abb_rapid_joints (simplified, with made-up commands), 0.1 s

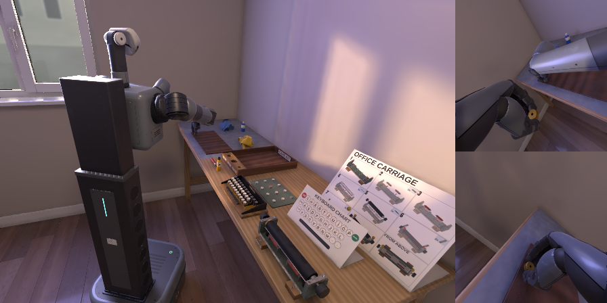R joints 62 28 -62 57 65 -44 7, 750 -84 29, 0 -1 -100, 84 54 0, 15, tips 17 32 123, 25 64 124, 6 63 124, -13 40 60. L joints 83 44 -75 130 54 -98 107, 469 -35 227, 0 0 -100, -100 -9 0, 14, tips 17 -31 124, 25 -64 124, 6 -59 124, -14 -43 57. Torso joints 638. Base. Camera -839 -611 630, 90 15 -41, 19 -98 5
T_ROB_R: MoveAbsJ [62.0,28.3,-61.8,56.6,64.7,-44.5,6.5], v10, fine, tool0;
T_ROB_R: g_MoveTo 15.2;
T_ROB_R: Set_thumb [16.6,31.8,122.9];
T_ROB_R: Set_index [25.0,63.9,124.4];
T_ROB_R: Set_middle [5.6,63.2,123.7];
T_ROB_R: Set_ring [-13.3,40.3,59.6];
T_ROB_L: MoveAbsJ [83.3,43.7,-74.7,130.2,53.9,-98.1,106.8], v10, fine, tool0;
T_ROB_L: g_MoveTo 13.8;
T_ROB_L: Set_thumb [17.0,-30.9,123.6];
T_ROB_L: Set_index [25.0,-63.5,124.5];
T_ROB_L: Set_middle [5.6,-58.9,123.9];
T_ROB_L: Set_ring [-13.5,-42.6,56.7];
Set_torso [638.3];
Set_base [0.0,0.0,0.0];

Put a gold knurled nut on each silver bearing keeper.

T_ROB_R: MoveAbsJ [63.4,30.4,-63.1,59.2,65.9,-45.3,8.2], v150, fine, tool0;
T_ROB_R: g_MoveTo 0.2;
T_ROB_R: Set_thumb [17.4,37.5,121.4];
T_ROB_R: Set_index [25.0,58.9,123.5];
T_ROB_R: Set_middle [5.6,60.9,122.9];
T_ROB_R: Set_ring [-13.3,41.3,57.7];
T_ROB_L: MoveAbsJ [83.4,43.7,-74.6,130.2,54.0,-98.2,106.9], v10, fine, tool0;
T_ROB_L: g_MoveTo 0.0;
T_ROB_L: Set_thumb [18.2,-38.4,122.0];
T_ROB_L: Set_index [24.0,-58.0,122.8];
T_ROB_L: Set_middle [5.6,-57.3,122.7];
T_ROB_L: Set_ring [-13.3,-42.2,57.1];
